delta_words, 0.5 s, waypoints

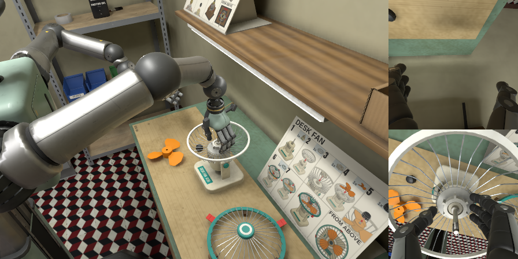R 23 657 766, -1 100 1, 67 1 -74, 64, tips 0 -41 145, 23 40 146, 0 40 147, -23 40 146. L -160 595 1092, 67 64 38, -40 -13 91, 126, tips 0 92 134, 23 -91 135, 0 -90 136, -23 -90 136. Base. Camera 850, -6 61 79, 100 10 0

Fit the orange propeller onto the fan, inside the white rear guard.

R right 0 close 22t500515499i500489500m500489500r500490500 L right 0t500500500i500500500m500500500r500499499 B500500500
